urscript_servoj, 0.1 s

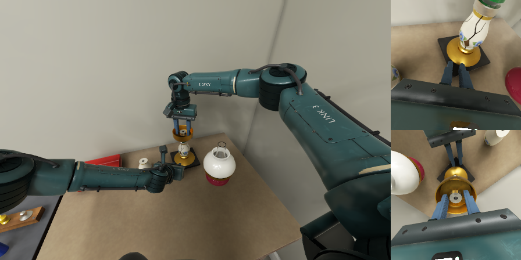R joints 102 21 -111 62 -72 81 71, 588 -161 170, 0 0 -100, 55 84 0, 37. L joints 86 1 -126 84 17 -40 -76, 542 -109 27, 67 -44 -60, -55 -84 0, 15. Torso joints 339. Base. Camera 110 -31 533, 76 -29 -59, -36 -93 0
servoj([1.7797, 0.3734, -1.9377, 1.0841, -1.2619, 1.4172, 1.2326]) # right
rq_move(169) # right
servoj([1.4957, 0.0250, -2.1939, 1.4633, 0.2899, -0.7050, -1.3215]) # left
rq_move(219) # left
set_torso([0.339])
set_base([0.000, 0.000, 0.0000])

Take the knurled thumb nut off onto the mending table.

servoj([1.7911, 0.3676, -1.9647, 1.0816, -1.2377, 1.4044, 1.7064]) # right
servoj([1.4926, 0.0224, -2.1984, 1.4573, 0.2980, -0.6990, -1.3244]) # left
